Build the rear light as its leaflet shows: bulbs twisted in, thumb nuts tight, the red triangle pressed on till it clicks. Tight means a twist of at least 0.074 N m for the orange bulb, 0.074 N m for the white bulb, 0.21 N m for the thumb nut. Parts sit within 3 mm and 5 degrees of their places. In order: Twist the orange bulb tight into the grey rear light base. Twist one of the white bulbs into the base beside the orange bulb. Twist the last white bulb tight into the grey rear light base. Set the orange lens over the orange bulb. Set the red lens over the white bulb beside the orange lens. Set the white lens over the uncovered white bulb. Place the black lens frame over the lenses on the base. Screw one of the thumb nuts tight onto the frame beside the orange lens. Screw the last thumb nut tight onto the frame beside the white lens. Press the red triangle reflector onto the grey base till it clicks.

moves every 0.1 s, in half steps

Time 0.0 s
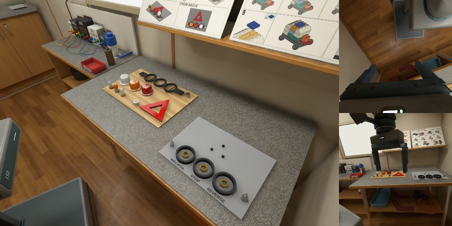C543 R390586300501600500454500589110e310494316

R500500500500500500460
R503504514500500500460
R507508535500502500460
R515514563500502500472
R519522588500504500500
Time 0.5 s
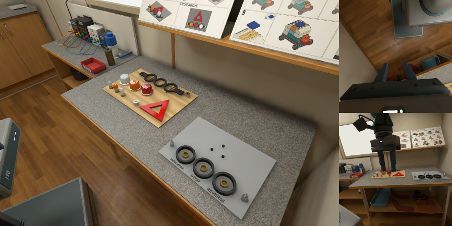C543 R392588309501600500455500590042e312494316

R521526602500504500500
R521526604500504500500
R523526604500504500500
R523526606500504500500
R523526606502504500500
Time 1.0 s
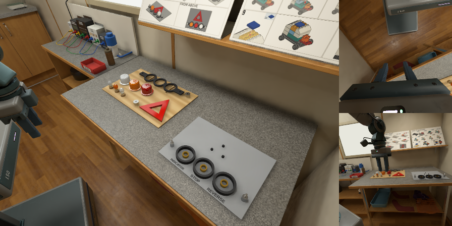C543 R398595337500600499459501591042e321494323

R523524604502504500500
R523526604500506500500
R523526606
R523526606502504498500
R523526604502504498500
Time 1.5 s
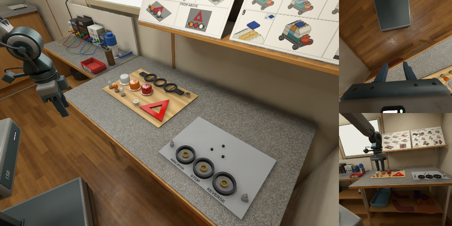C543 R404602364500600500463500593042e334496335

R523526604500506500500
R523526606500504500500
R523526606502504500500
R523524604502504498500
R523526604500504498500
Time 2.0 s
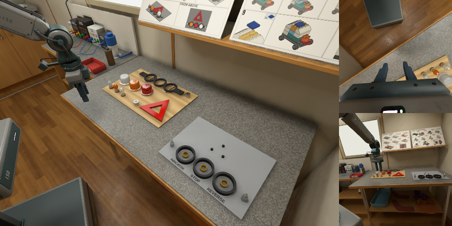C543 R410609392500600500467500594042e346502351

R521526606500504500500
R523526606500504500500
R523526604502504500500
R523526604502504500500
R523526604500506500500
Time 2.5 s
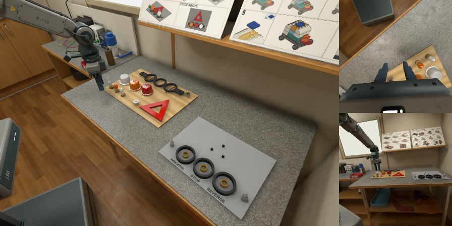C543 R416616420499600500470500596042e355514369

R521526602
R520524594500504498500
R516518576
R512512551502502500500
R506506529
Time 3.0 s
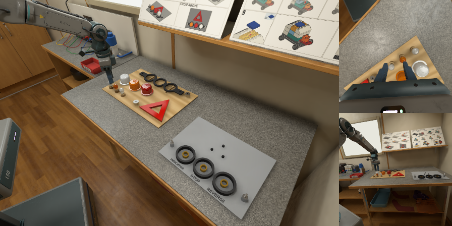C543 R419620439499600499473500596042e361527383

R503502510
hold
hold
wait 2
R500500502
R501502516500500498500
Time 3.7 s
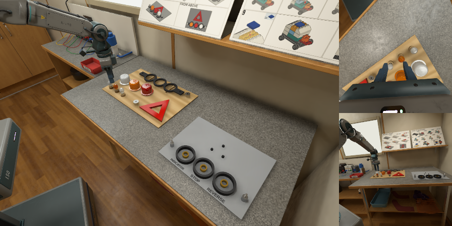C543 R420621440500600500473500596042e362528384

R499508530
R498536528
R499562516
R499568506500502500500
R500556502e504524518
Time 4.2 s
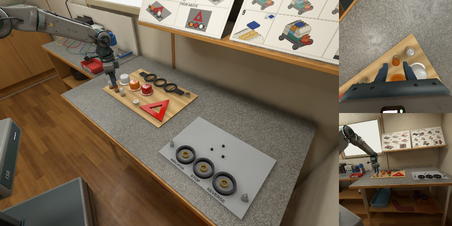C543 R419631446500600500474500596042e364535389

R500540498e501518514
R500526498
R500514500
hold
hold
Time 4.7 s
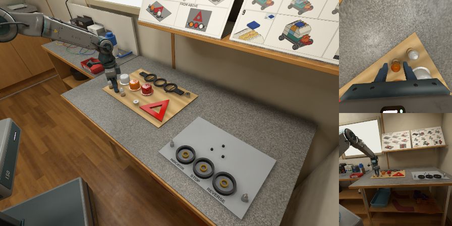C543 R419637446500600500474500597042e364538391

hold
hold
R500500500500500500479
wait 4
R500500500500500500497
hold
hold
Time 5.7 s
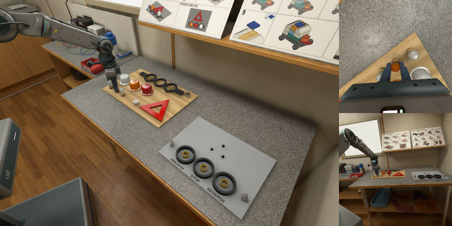C543 R420637446500600500474500597023e364538391

R500476500
R500452500
R500428500
R500422500
R500432500
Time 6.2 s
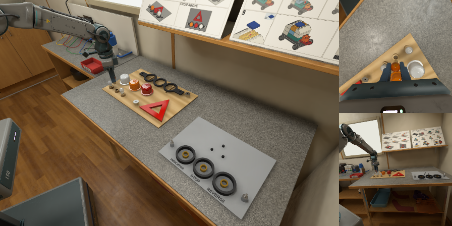C543 R419622446500600500474500597023e362533388

R500454500
R500480498
hold
hold
R500500500
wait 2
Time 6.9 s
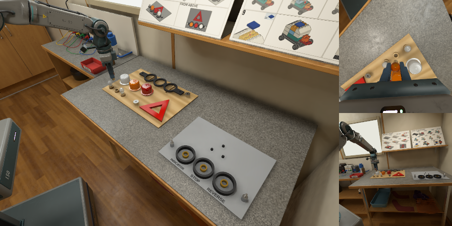C543 R419618446500600500474500597023e361531387

B500500495
B500500481
R502500498 B500500461
B500500446
R504500496 B500500444
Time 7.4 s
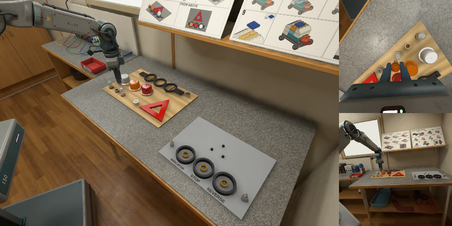C543 R433619431500600500485500599023e367531381

B500500456
B500500476
R496500502 B504500491
R496500504 B514500491
B527500479
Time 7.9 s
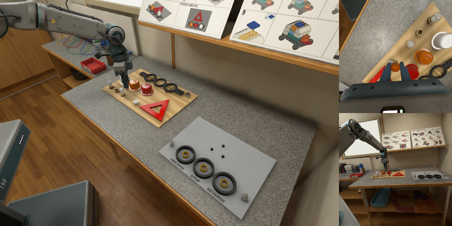C543 R444618422501600500493500600023e375531376

R506502499 B541499465
B552498454
R504500496 B560497448
B564497446
B565497447
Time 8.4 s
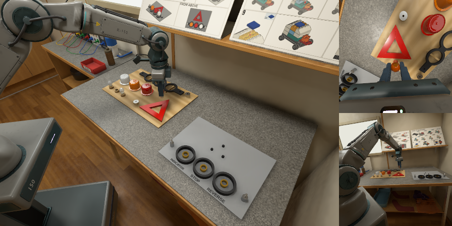C543 R489618402500600500510500599023e409531370

B563497449
B557497452
B549498459
B538498469
B525499481
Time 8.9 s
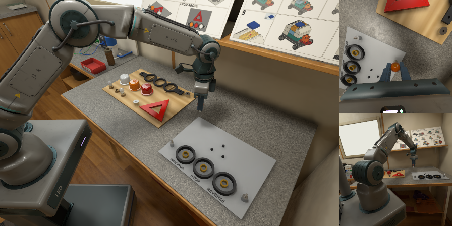C543 R525619379500600500525500597023e444531358

R498498502 B511499492
R496498504
hold
hold
hold
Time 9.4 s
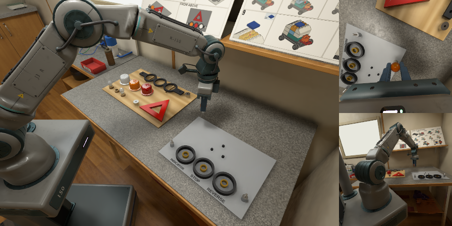C543 R526619379500600500526500597023e446531357

hold
hold
R495504490500492500500 B500500500
R488508477500484500500
R479512460500476500500
R474516450500470500500
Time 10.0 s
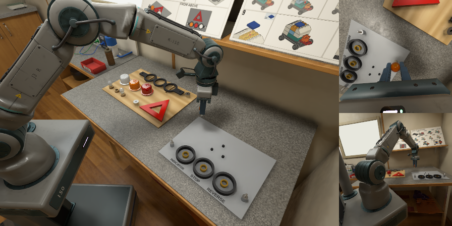C543 R524620374500600499516501599023e445528354

R471516445502466500500
R471516445500466502500
R471518445500466502500
R473520445500466500500
R471518443500464500500
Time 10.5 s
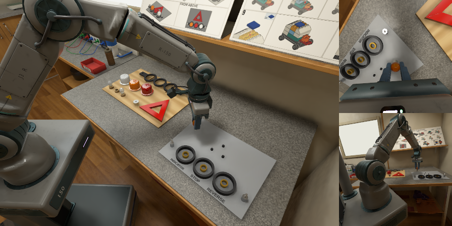C543 R517625360500600500485500599023e443522345

R471516445500464500500
R471518445500466500500
R473518445500466500500
R474516450500468502500
R476514456500472502500
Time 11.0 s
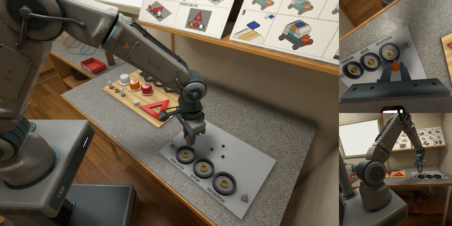C543 R510630346500600500455500589023e440518336

R481510466500480500500
R488506479500486500500
R495504490
hold
hold
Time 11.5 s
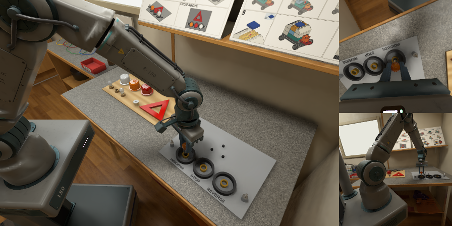C543 R507631341500600500445500584023e440517333

hold
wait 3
R500510498
R500518498
R502522498
R502520498
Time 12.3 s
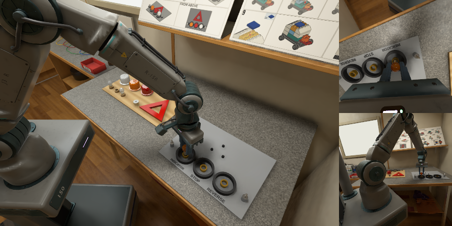C543 R507634341500600499446500584023e441518333

R500518500
R498516500
hold
hold
hold
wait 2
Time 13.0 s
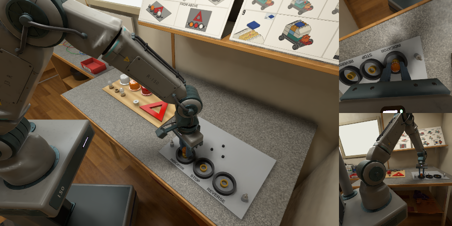C543 R507637340500600499446501584023e443520333

R500504500500542500500
R502504500500586500500
R500504498500608500500
R500504498500610498500
R500502498500612498500
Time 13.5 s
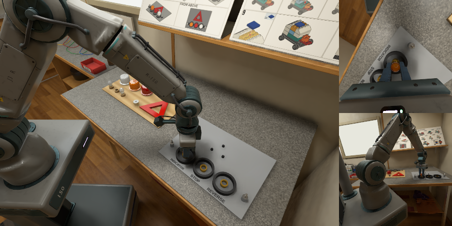C543 R507637340500600500510500599023e442520339

R500502498498612500500
R500502498498610500500
R500502498500606500500
R500502498500590500500
R500500498498568500500
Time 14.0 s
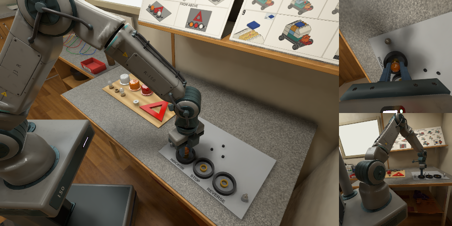C543 R507637340500600501586500552024e441522348

R500500500498538498500
R500500500500516498500
hold
hold
R500500500500502500519
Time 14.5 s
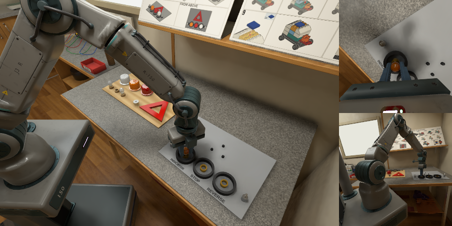C543 R507637340500600500593500537024e441522350

hold
R500500500500500500500
hold
hold
hold
R500476502
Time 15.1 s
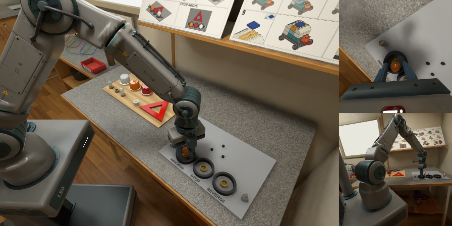C543 R507638340500600500593500536043e441522350

R493454509500498500500
R469454537500488500500
R444474567500478500500
R430490588500472500500
R428496590500472500500
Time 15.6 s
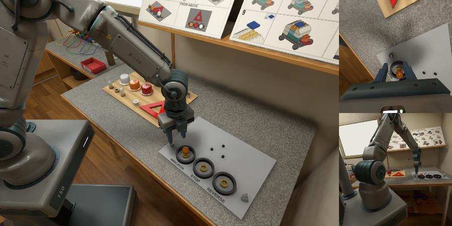C543 R497629352501600500588499548043e430514353

R428498590500472502500
R428498590500472502500e451482530
R428500590500472500500
R426500590500472500500
R428498590500472500500
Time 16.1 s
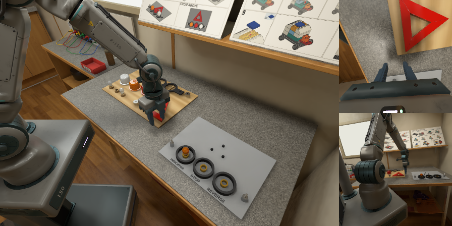C543 R478629376500600500573500569043e417509359

R428498590500472500500
R428500590500472500500
R428500588500472502500
R428500590502472502500
R430498590502472500500
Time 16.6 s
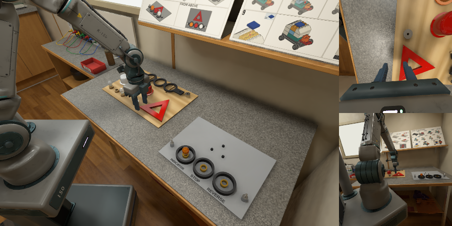C543 R461629397500600500555500583043e408508365

R428498590500472500500
R428500590500472500500
R428500590500472500500
R428498588500472500500
R432498585500472500500
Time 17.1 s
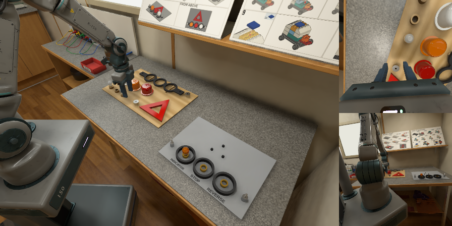C543 R440629423501600500530500596043e400510373

R439500577500476502500
R455500558502482502500
R471500538502488500500
R485500517
hold
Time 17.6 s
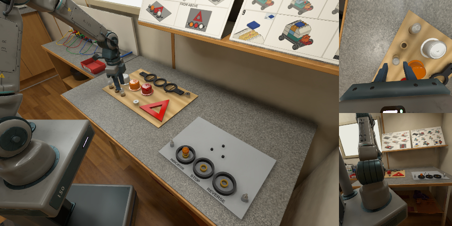C543 R429629436500600500515500599043e396512379

hold
hold
hold
R500520500
R500540500
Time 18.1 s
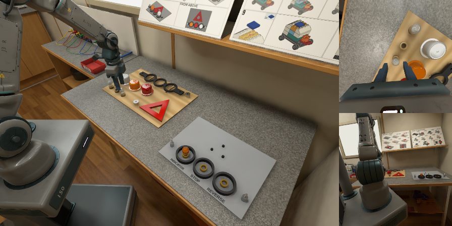C543 R429630436500600500515500599043e397513379

R500546500500498500500
R500534500
R500518498
hold
hold
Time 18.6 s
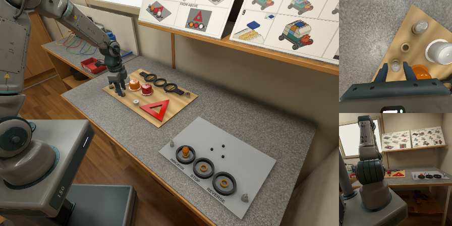C543 R429637436500600500515500599043e399516383

hold
hold
R500500500500500500479
hold
hold
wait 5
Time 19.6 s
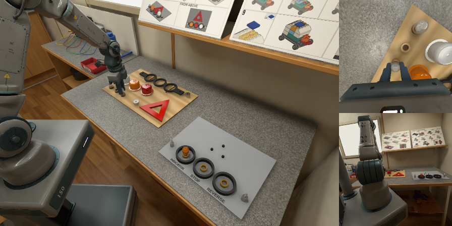C543 R429637436500600500515500599024e399516383

R500478498500500500497
R505456492
R525444468500494500500
R549448442500488502500
R563460425500486502500
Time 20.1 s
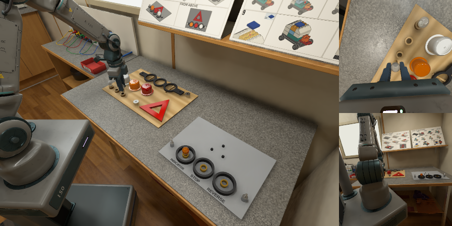C543 R434628430500600500510500599023e399511375

R567472419500486500500
R567482417500484500500
R570484416500484500500
R570484416500484500500
R570484416498484500500
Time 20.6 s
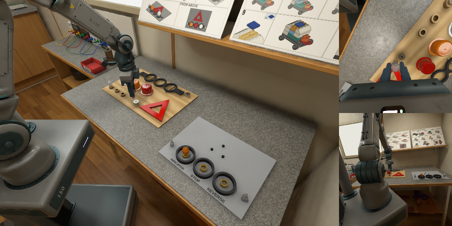C543 R452622409500600501496499600023e406506362

R569484418498484500500
R570488416500484500500e519496471
R570490416500484500500e520498474
R569490418500484500500
R569492418500484500500
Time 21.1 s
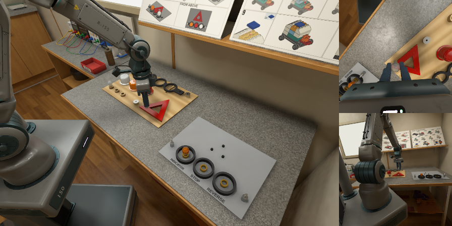C543 R471619387500600500482500598023e412505354

R570494416500484500500
R570498416498484500500
R570498416498484500500
R569500418500484500500
R570502416500484500500
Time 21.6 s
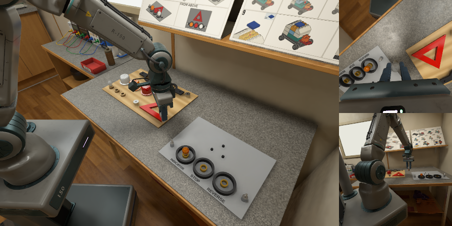C543 R489618365500600500468500595023e421507346

R571504416500484500500
R570506416500484500500
R569508418500484498500
R569512418500484498500
R569518418500486500500
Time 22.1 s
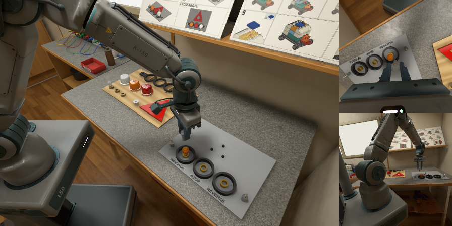C543 R508620343500600500454500589023e434513338

R567526419500486500500
R558536429500486500500
R547546442500488498500
R529544466
R511536487
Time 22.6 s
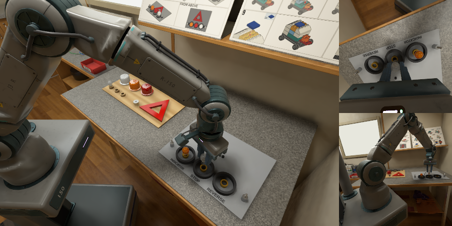C543 R521629327500600500445500584023e447524330

R500518498
R500506500
hold
hold
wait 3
R500508500
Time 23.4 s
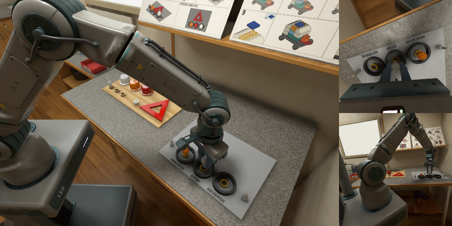C543 R522632327500600500445500584023e448525330

R500518500
R500522500
R500518500
R500516500
R500514500
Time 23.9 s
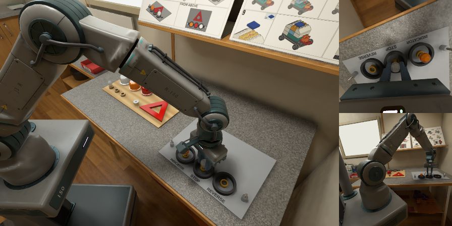C543 R522636327500600500445500584023e450527330

hold
R500504500
hold
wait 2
R500504500500542500500
R500504500500586500500
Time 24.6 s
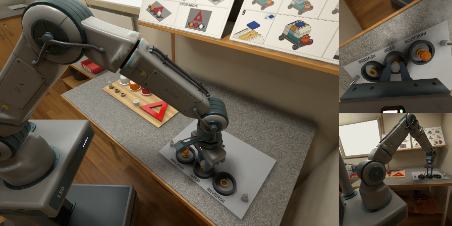C543 R522637327501600500462500593023e450527331

R500504500498608500500
R500504500500610500500e502510544
R500502498500610500500
R500502498500612500500
R500502498498612500500
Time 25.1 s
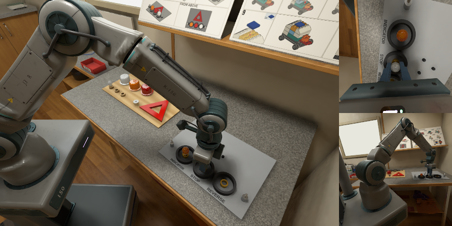C543 R522637326500600501556499583023e450529341

R500502498498608500500
R500502498498588500500
R500500500500566500500
R500500500500538500500
R500500500500516500500
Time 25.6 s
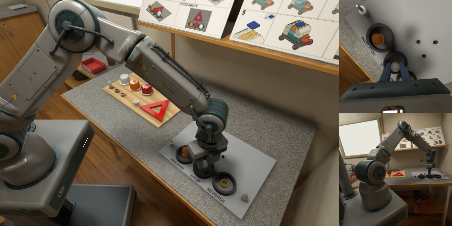C543 R522637326500600500592500538024e450532347

hold
hold
R500500500500502500519
hold
hold
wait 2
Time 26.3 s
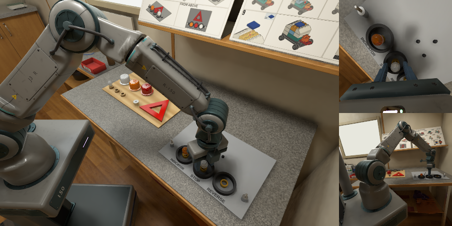C543 R522637326500600500593500537043e451532348

hold
R498476502
R493454507500498500500
R469452535500490500500
R442466563500480500500
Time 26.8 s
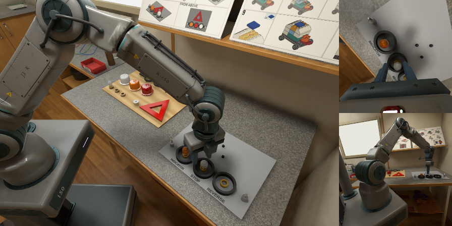C543 R517630331500600500591500541043e446527349

R429478584500476500500
R424484586500476500500
R424490586500476500500
R424490586500476500500
R424488588500476502500
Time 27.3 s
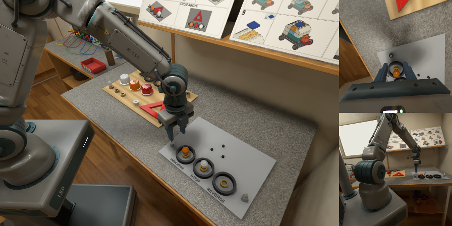C543 R498626354501600500580499560043e429515356

R424490586500476502500
R424492586500476500500
R424492586500476500500e444478521
R426494588500476500500e448482522
R426496588500476502500e452486518
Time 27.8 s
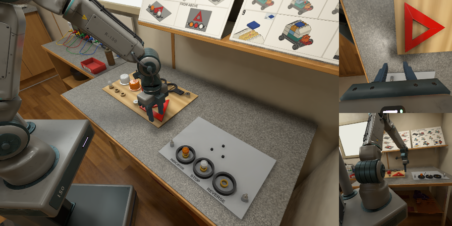C543 R478624376501600500565500576043e414508361

R424498586500476502500e455490514
R424498586500476500500e457492514
R424500586502476500500e460494517
R426502586502476500500e464496519
R424504586500474500500
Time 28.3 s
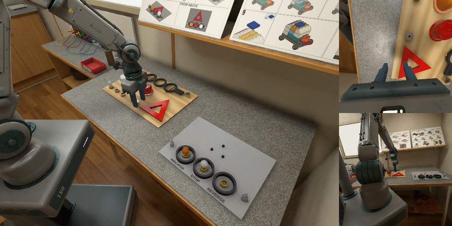C543 R458624399501600500547500588043e403506365

R424504588500474500500
R424504588500476502500
R426504586500476502500
R424506586500476500500
R424506586502476500500
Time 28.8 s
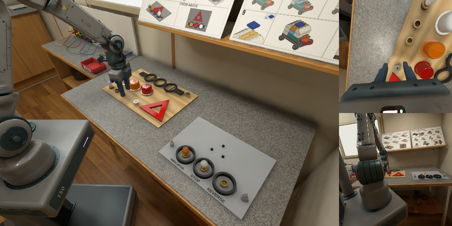C543 R440625419500600500528500596043e395508372

R424506586502476500500
R426508586500476500500
R426508586500476500500
R426508586500476500500
R431508582502478500500
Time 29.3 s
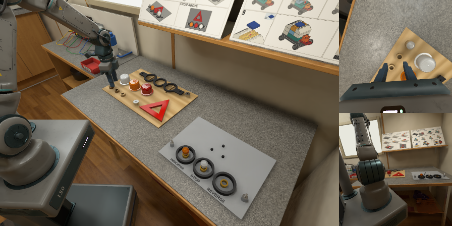C543 R418628444500600500505500600043e389513382

R436508573500480500500
R451506556500484500500
R469504535500490500500
R486502517502496502500
R495500506502498502500
